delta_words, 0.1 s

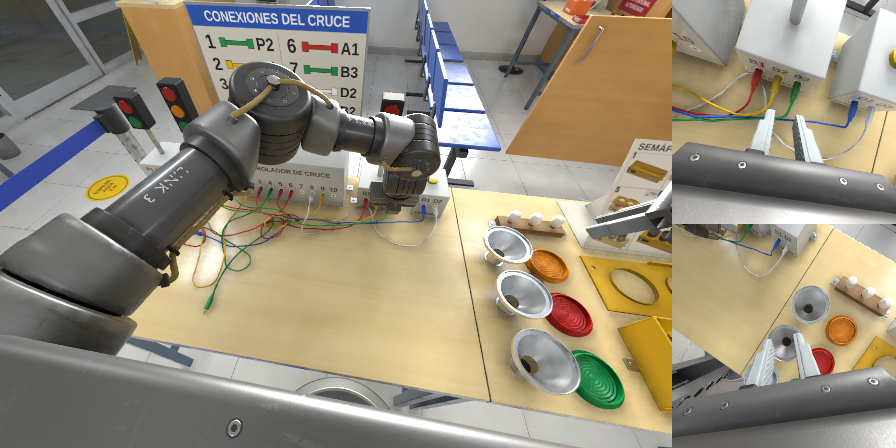R 431 318 250, -25 91 34, 81 0 59, 26. L 139 506 472, 4 89 46, 100 0 -7, 25. Base. Camera 615, 0 78 62, 100 0 0

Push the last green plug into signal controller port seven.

R right 0 L left 52 up 1 near 24 ccw 19 tipleft 1 B500500500
